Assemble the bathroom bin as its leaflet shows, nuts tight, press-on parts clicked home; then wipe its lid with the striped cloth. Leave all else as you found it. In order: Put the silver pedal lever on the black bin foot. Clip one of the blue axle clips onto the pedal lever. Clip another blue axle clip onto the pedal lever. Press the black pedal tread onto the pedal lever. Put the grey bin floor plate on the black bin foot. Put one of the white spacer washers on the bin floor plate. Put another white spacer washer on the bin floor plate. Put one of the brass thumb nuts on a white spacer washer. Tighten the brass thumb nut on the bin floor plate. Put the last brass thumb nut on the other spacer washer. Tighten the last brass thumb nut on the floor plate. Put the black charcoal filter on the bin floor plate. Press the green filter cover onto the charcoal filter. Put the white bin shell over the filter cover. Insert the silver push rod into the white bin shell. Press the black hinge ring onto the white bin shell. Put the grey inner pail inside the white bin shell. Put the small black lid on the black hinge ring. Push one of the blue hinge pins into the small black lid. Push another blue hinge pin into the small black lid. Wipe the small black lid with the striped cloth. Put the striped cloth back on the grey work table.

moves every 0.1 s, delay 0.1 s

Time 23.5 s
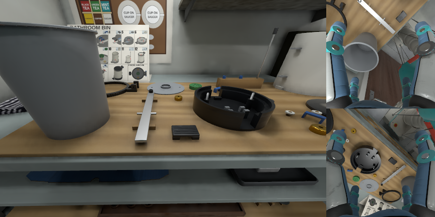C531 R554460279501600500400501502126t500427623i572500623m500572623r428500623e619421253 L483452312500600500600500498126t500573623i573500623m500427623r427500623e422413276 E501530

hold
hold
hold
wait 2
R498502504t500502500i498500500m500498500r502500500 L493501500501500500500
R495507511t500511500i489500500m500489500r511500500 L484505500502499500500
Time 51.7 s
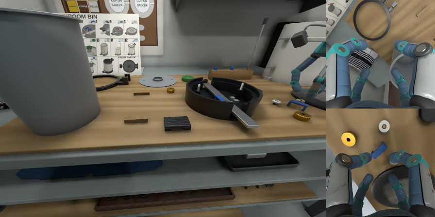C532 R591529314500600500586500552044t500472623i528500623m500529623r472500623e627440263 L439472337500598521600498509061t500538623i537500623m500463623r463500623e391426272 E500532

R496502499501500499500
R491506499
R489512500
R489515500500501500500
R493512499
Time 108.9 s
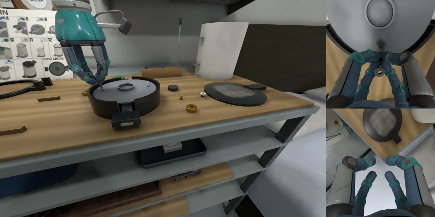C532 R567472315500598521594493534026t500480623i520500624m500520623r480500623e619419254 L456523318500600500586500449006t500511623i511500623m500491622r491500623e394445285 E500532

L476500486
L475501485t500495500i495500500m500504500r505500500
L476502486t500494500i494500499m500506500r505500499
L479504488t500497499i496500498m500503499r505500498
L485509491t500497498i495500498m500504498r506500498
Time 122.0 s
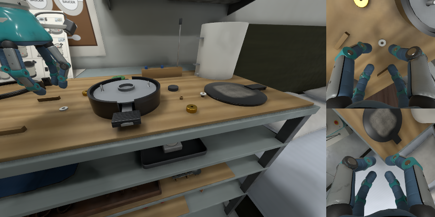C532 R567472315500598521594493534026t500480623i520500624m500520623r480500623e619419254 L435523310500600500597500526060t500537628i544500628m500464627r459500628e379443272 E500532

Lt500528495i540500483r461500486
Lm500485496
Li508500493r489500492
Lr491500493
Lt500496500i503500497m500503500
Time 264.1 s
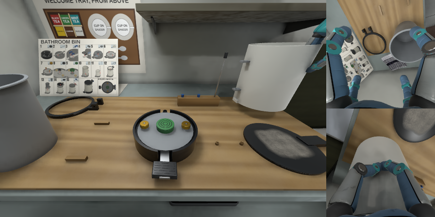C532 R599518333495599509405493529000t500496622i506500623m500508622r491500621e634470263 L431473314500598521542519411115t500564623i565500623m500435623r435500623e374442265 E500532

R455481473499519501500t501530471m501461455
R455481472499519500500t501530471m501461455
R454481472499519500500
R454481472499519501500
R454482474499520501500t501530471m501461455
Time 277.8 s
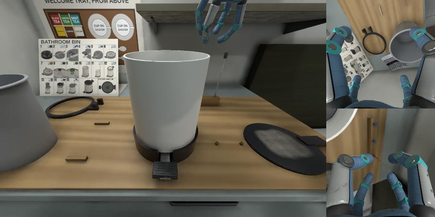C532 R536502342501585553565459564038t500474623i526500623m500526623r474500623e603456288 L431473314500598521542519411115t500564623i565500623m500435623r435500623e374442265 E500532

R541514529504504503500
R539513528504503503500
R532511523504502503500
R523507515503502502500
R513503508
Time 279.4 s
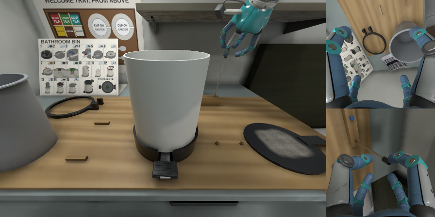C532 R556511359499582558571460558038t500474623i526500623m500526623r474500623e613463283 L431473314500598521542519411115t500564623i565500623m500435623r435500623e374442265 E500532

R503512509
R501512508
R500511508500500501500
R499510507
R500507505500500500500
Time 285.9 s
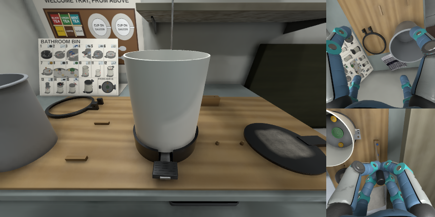C532 R504467348497597522572487568000t500492622i505500622m500504621r493500622e556439290 L431473314500598521542519411115t500564623i565500623m500435623r435500623e374442265 E500532

R494493497r525497481
R499496499r525497481
Ri474500479m500475479r525497481
Ri474500478r525497481
R500499499r525497482
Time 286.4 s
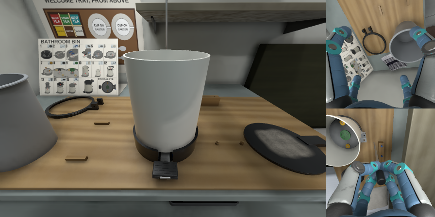C532 R502465347497598520572489569000t500492622i505500622m500504621r493500622e551438289 L431473314500598521542519411115t500564623i565500623m500435623r435500623e374442264 E500532

R500499498499500500500r525497482
R500500496498500500500i475500479r525496482
R500500493497500500500i474500478r525496481
R500501490495500500500r525496482
R500502489495500501500m500474479r525496482
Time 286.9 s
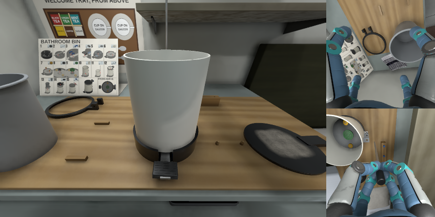C532 R502466345497599515572492569000t500492622i505500621m500504621r493500622e551439289 L431473314500598521542519411115t500564623i565500623m500435623r435500623e374442265 E500532

R499503490495500501500i475500479r525496482
R500503492496500500500r525496482
R499504494498500500500i474500478r525496482
R500503497r525496482
R501502499r524496482
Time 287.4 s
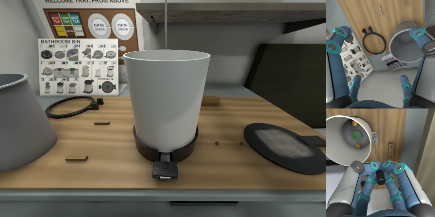C532 R501469341496599509572496569000t500492622i505500621m500504621r493500622e553441290 L431473314500598521542519411115t500564623i565500623m500435623r435500623e374442264 E500532

R500500499m500475479r524496482
Rr524496482
Rr524496482
Rt501521485r524496482
Rt501521486r524495483
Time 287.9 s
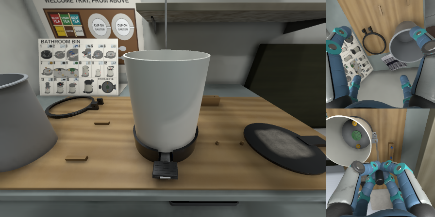C532 R501469341496599509572496569000t500492622i505500621m500504621r493500622e554441291 L431473314500598521542519411115t500564623i565500623m500435623r435500623e374442264 E500532

Rr524495482
R500499500t501521485m500474479r524496482
R500500501t501521485r524496483
R500500501t501521485m500475479r524495483
R500500501t501521485r524495483
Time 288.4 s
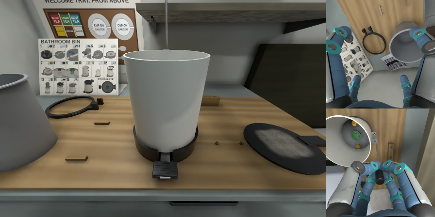C532 R501470342496599509572496569000t500492623i505500621m500504621r493500622e553441291 L431473314500598521542519411115t500564623i565500623m500435623r435500623e374442264 E500532

Rt501521485r524495483
Rt501521485m500474479r524495483
Rt501521485r523495483
R500499499t501521485m500475479r523495483
R500501499t501521485r523495483
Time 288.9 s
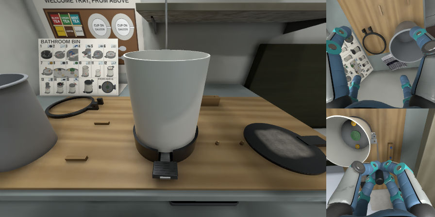C532 R501470342496599509572496569000t500492623i505500621m500504621r493500622e553441291 L431473314500598521542519411115t500564623i565500623m500435623r435500623e374442265 E500532

R500503499t501521485r523495483
R501504499t501521485m500475480r523494484
R501506498t501521485r523494484
R500508498t501521485r523494484
R500510498t501521485m500474479r523495484
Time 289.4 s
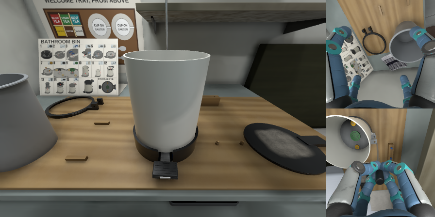C532 R501473342496599510572496569000t500492623i505500621m500504621r493500622e555443292 L431473314500598521542519411115t500564623i565500623m500435623r435500623e374442265 E500532

R500516498501500500500t501521485m500475479r523494484
R501519498t501521485r523494484e513509505
R501519498502500500500t501521485r523494484e513508504
R500520497t501521484r523495483
R500521498t501521484m500474479r522494484
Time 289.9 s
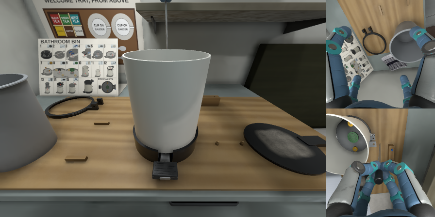C532 R502483341496599512572495570000t500492623i506500622m500504621r493500622e561448294 L431473314500598521542519411115t500564623i565500623m500435623r435500623e374442265 E500532

R500522499t501522484r522494484
R500521500t501521485r522494484
R500516499t501521485r522494484
R500508498t501521484r522494484
R500503499t501521484r522494484
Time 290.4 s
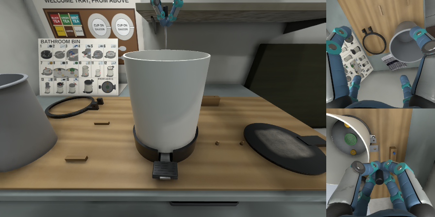C532 R502494341496599512572495570000t500492622i506500622m500504621r493500622e563454296 L431473314500598521542519411115t500564623i565500623m500435623r435500623e374442264 E500532

Rt501521485r522494485
Rt501521485r522494485
Rt501521484r522494484
Rt501521485i474501478m500476480r522493484
R500496500t501522484r522493484
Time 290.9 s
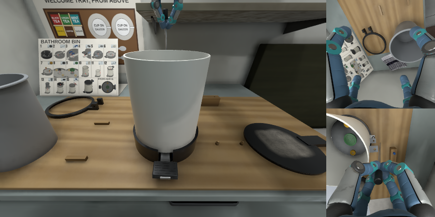C532 R502494341496599512572495570000t500492623i505500621m500503621r493500622e563454296 L431473314500598521542519411115t500564623i565500623m500435623r435500623e374442265 E500532

R500493502t501522484m500475479r522494484
R500488503t501522484r522494485
R500483504t501522484r522493485
R500477503t501522484r521493485
R500472501t501522484r521493485
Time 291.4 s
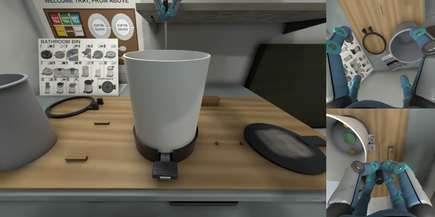C532 R502487343496599512572495570000t500492622i506500622m500504621r493500622e560451294 L431473314500598521542519411115t500564623i565500623m500435623r435500623e374442264 E500532

R500470500t501522484r521493485
R500469499t501522483r521493485
R500470498t501522483r521493485
R500473497t501522484r521493485
R500480496t501522484r521493485
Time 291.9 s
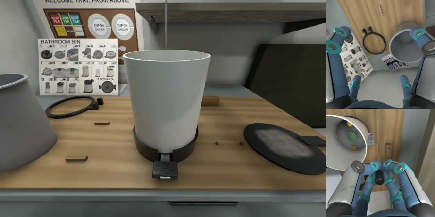C532 R502472343496599512572495569000t500492622i506500622m500504621r493500622e554443291 L431473314500598521542519411115t500564623i565500623m500435623r435500623e374442265 E500532

R500487494t501522484r521493485
R500493493t501522484r521493485
R500497493t502522484r521493485e508496499
R500501494t502522484r521493485
R500502496t502522484r521493486
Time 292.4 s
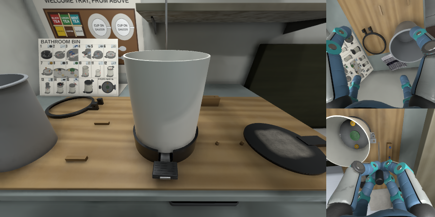C532 R502469341496599512572495569000t500492622i506500622m500504621r493500622e556440291 L432473314500598521542519411115t500564623i565500623m500435623r435500623e374442265 E500532

R500502498t502522484r521493486
R500501499t502522484r521492486
Rt502522484i473501477m499476480r521491485
Rt502522484i474500479m499476481r521491485
Rt502522484m499476480r521491485
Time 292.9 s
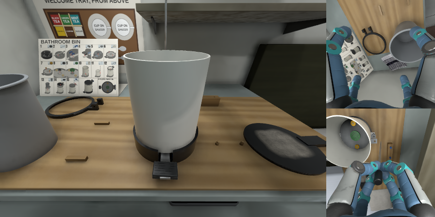C532 R502470340496599512572495569000t500492622i505500621m500504621r493500622e557441291 L431473314500598521542519411115t500564623i565500623m500435623r435500623e374442264 E500532

Rt502522484m500474479r521492486
Rt502522484i473501476m499476480r521491485
Rt502522484i474500478m499476480r521491485
R500498499499500500500t502522483m500475479r521492485
R500498499497500501500t502522484m500474479r521492486
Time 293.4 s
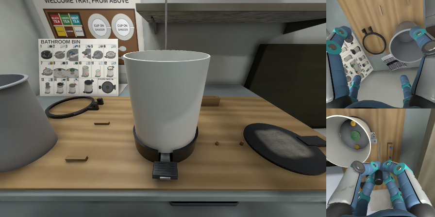C532 R502470340496599511572495569000t500492622i505500621m500504621r493500622e556441291 L431473314500598521542519411115t500564623i565500623m500435623r435500623e374442264 E500532

R500498499496500501500t502522484i473501476m499476480r521490485
R500499499496500501500t502522484i474500479m499476481r521491486
R500499500496500500500t502522483m500475479r521492485
R501499500496500500500t502522484i474500478r521492486
R500499500496500500500t502522484m500474479r520492486
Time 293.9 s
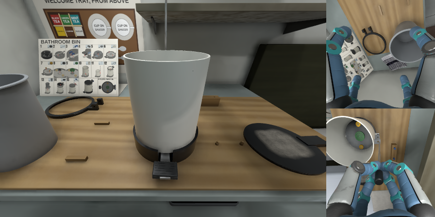C532 R502470341495600503572502569000t500492622i504500621m500504621r493500622e552442291 L431473314500598521542519411115t500564623i565500623m500435623r435500623e374442264 E500532

R500500499497500500500t502522484i474501477m499476480r521490485
R500501499t502522484i474500478m499476480r521491485
R501501499t502522484m500474479r521492486
R501500499t502522484r520492486
R500499499t502522484i474501477m499476480r521490485
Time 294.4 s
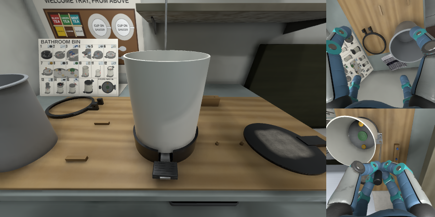C532 R502471341495600501572504569000t500492622i504500621m500504621r493500622e551442290 L431473314500598521542519411115t500564623i565500623m500435623r435500623e374442264 E500532

Rt502522484i474500478m499476480r521491485
Rt502522484m500474479r521492486
Rt502522484r520492486
R500499499t502522483r520492486
Rt502522484m499476481r521491486
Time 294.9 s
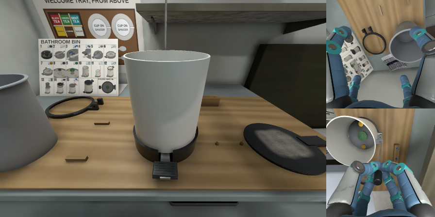C532 R502472341495600501572504569000t500492622i505500621m500504621r493500622e551442290 L431473314500598521542519411115t500564623i565500623m500435623r435500623e374442264 E500532

Rt502522484m499476480r521491485
R500500499t502522484m500474479r521492486
R500501499t502522484r520492486
R500502499t502521484i472501476m499475480r521490486
R500504499t502522484i474500478m499476481r521491486
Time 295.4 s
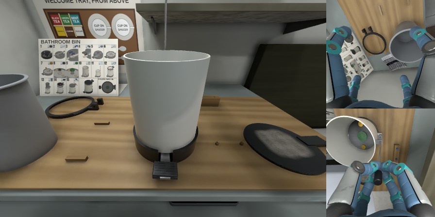C532 R502473341495600501572503569000t500492622i505500621m500504621r493500622e551443291 L431473314500598521542519411115t500564623i565500623m500435623r435500623e374442264 E500532

R500505499t502522483m500475479r520492486
R500508499499500500500t502522484r520492486
R500513500t502522484m500474479r520492487
R500518501t502522484r520492487
R501517500t502522484m498476481r521491485
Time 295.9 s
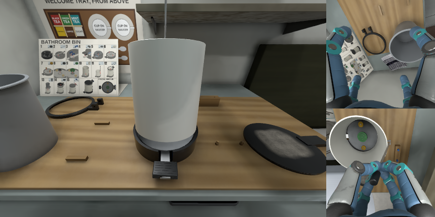C532 R502478341494600500572504569000t500492622i504500621m500504621r492500623e553446292 L431473314500598521542519411115t500564623i565500623m500435623r435500623e374442264 E500532

R501516499t502522484m500475480r521492486
R500517499t502522483m500474479r521492485
R500520499t502522484r521492486
R500521499t502522484r521492486
R500521499t502522484r521492486
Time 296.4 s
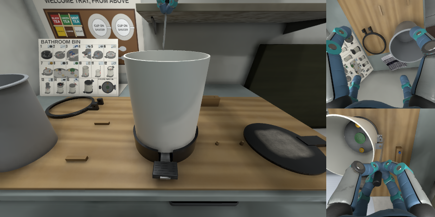C532 R502489341495600500572504569000t500493622i505500622m500504621r492500622e557453295 L431473314500598521542519411115t500564623i565500623m500435623r435500623e374442264 E500532

R500517499t502521484r521492486
R500514499t502521484r521492486
R500509499t502521484r521492486
R500504499t502521484r521492486
Rt502521484r521492486
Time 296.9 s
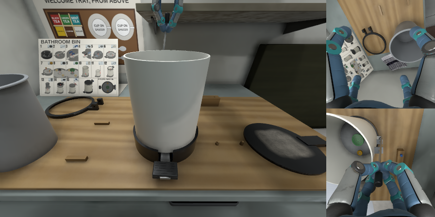C532 R502496341494600500572504569000t500493622i505500622m500505621r492500622e559457296 L431473314500598521542519411115t500564623i565500623m500435623r435500623e374442264 E500532

Rt502521484r521492486
Rt502521484r521492486
Rt502521484r521492486
Rt502521484r521492486
R500496499t502521484r521492486
R500494499t502521485r521492486
R499489498t502521485r521492486
R499484498t502521485r521492486
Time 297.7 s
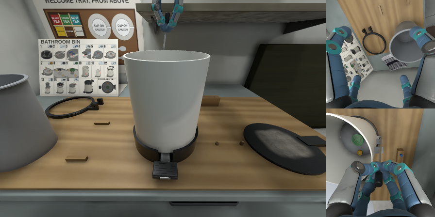C532 R502495341494600500572504569000t500493622i505500622m500505621r492500622e559456295 L431473314500598521542519411115t500564623i565500623m500435623r435500623e374442264 E500532

R500478498t502521484r521492486
R502474498t502521484r521492486
R503472498t502521484r521492486e497482495
R503471498t502521484r521492486
R503471498t502521485r521492486
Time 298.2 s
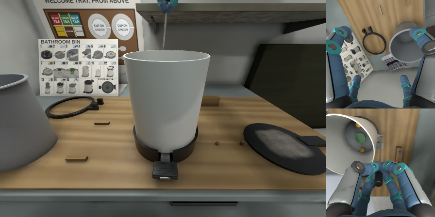C532 R502483341494600500572504569000t500493622i505500622m500505621r492500622e556448293 L431473314500598521542519411115t500564623i565500623m500435623r435500623e374442264 E500532

R502472498t502521485r521492486
R502475498t502521485r521492486
R501480498500500499500t502521485r521492486
R499487499500500497500t502521484r521492486
R498494499499500496500t502521484r521492486
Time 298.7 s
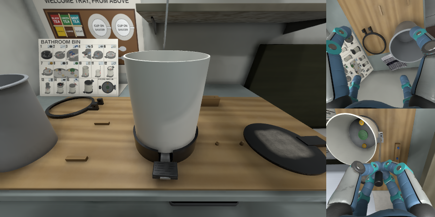C532 R503470340495600500572504569000t500493622i505500622m500505621r492500622e550442290 L431473314500598521542519411115t500564623i565500623m500435623r435500623e374442264 E500532

R497497500499500495500t502521484r521492486
R497498500499500495500t502521485r521492486
R497498499499500496500t502521485r521492486
R498499498t502521485r521492486
R500499499500500499500t502521485r521492486
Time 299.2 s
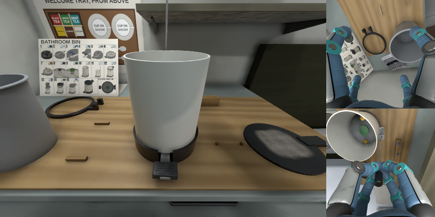C532 R502470340503600497572500569000t500493622i505500622m500505621r492500622e539441286 L431473314500598521542519411115t500564623i565500623m500435623r435500623e374442264 E500532

R501499500t502521485r521492486
Rt502521484r521492486
Rt502521484r521492486
Rt502521485r521492486
Rt502521485r521492486
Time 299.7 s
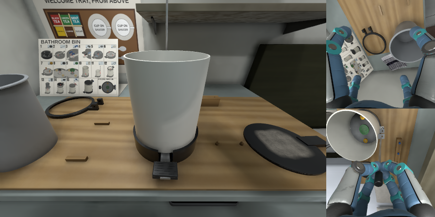C532 R502470341504600497572499569000t500493622i505500622m500505621r492500622e539441286 L431473314500598521542519411115t500564623i565500623m500435623r435500623e374442265 E500532

Rt502521485r521492486
R500498498t502521485r521492486
R501498497501500501500t502521485r521492486
R503498496503500502500t502521485r521492486
R504498495503500502500t502521485r521492486
R504498495503500502500t502521485r521491486
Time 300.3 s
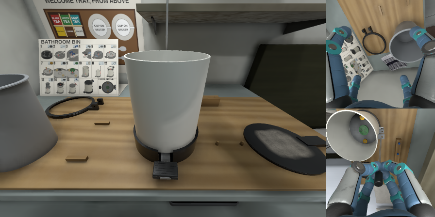C532 R503470340502600500572498569000t500493622i505500622m500505621r492500622e548441289 L431473314500598521542519411115t500564623i565500623m500435623r435500623e374442264 E500532

R502498494504500503500t502521485r521491486
R503498494504500503500t502521485r521491486
R504499494503500502500t502521485r521491486
R504499494503500502500t502521485r521491486
R502500495502500502500t502521485r521491486
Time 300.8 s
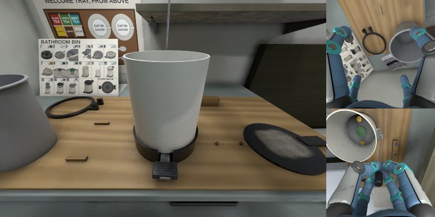C532 R504470337498600507572497569000t500493622i505500622m500505621r492500622e559442292 L431473314500598521542519411115t500564623i565500623m500435623r435500623e374442264 E500532

R501500497501500501500t502521485r521491486
R501501498t502521485r521491486
R500502498t502521485r521491486
Rt502521485r521491486
Rt502521485r521491486
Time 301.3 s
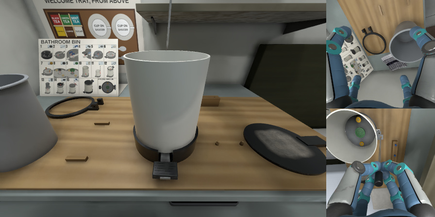C532 R505471336497600508572497569000t500493622i505500622m500505621r492500622e562443292 L431473314500598521542519411115t500564623i565500623m500435623r435500623e374442264 E500532

R500499499501500500500t502521485r521491486
Rt502521485r521491486
Rt502521485r521491486
Rt502521485r521491486
Rt502521485r521491486
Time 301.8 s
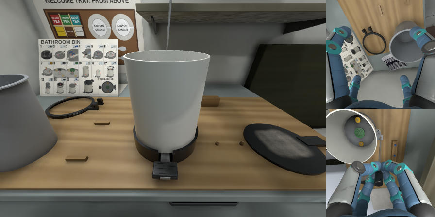C532 R505471336497600509572496569000t500493622i505500622m500505621r492500622e562443292 L431473314500598521542519411115t500564623i565500623m500435623r435500623e374442264 E500532

Rt502521485r521491486
R500499499t502521485r521491486
R500500499t502521485r521491486
R499501499t502521485r521491486
R499501499t502521485r521491486
R500501499t503521485r521491486
R500502499t503521485r521491486
